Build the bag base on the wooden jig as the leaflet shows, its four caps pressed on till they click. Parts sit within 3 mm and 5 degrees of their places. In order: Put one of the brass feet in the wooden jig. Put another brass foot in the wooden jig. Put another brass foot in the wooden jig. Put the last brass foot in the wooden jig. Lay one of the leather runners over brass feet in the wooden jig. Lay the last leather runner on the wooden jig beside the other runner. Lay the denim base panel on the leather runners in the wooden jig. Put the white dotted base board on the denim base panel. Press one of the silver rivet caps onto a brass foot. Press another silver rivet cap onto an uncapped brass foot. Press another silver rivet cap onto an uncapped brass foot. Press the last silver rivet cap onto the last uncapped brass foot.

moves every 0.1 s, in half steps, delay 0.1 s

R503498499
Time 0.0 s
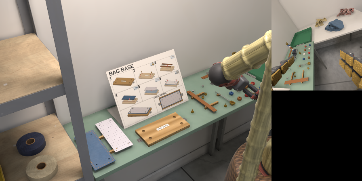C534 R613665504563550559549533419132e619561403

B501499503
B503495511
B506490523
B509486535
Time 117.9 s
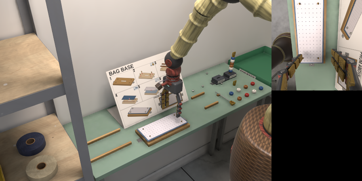C534 R540720537500600499444501583082e584564498

R577490579503496499500
R577492579503496499484
R576492581501496498500
R574492582501496498485
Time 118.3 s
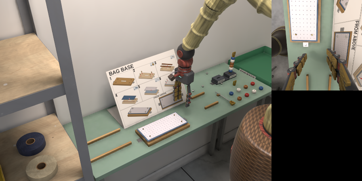C534 R556719554500600499442501581057e593564507

R571492583503496499500
R568496584503496499486
R565496587503496499500
R560500589501496498486
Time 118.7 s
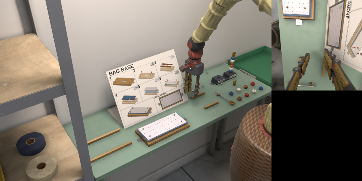C534 R571719572500600499439500580040e601566516

R549502596503494499500
R529510597503494499489
R505520598
R491532580503498499497
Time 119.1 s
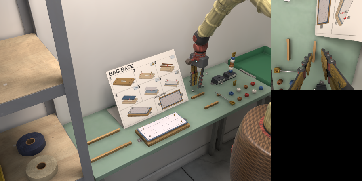C534 R577721593500600499437501577026e604574528

R490544548
R495538518
R499518502502500501500
hold
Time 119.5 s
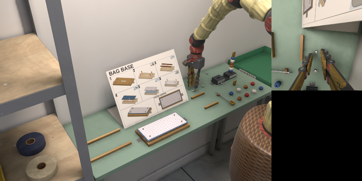C534 R576729600500600499436501577024e602582534

R500496496
hold
hold
hold
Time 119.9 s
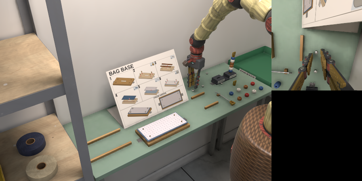C534 R576729600500600500436500577024e602582534

R498496495
R498496495
hold
hold
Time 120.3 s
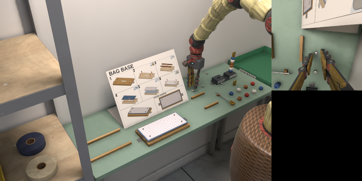C534 R576729600500600500436500577024e602582533

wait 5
R501494496
hold
hold
hold
R504512495500500500496
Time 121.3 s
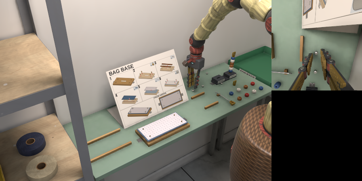C534 R576729600500600500436500577024e602582533

R504528495
R504536495
R501528498
R501516496
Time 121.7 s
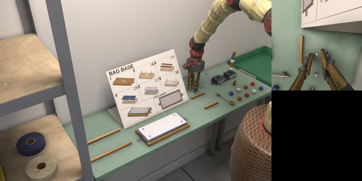C534 R576735600500600500436500577023e601587536

hold
R501496496502500501480
R501496496500500500500
hold
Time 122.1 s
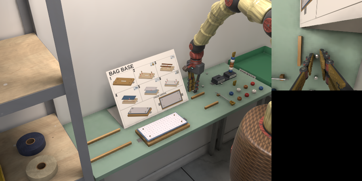C534 R576736599500600500436500577017e601587536

hold
hold
hold
hold
